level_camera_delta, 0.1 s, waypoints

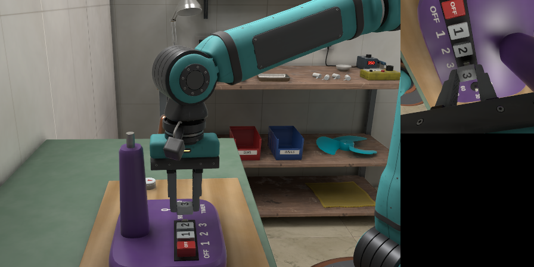R -26 338 634, 0 100 0, -100 0 -9, 28. Camera 425, 0 32 95, 100 0 0

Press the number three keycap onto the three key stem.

R500501496499503500472
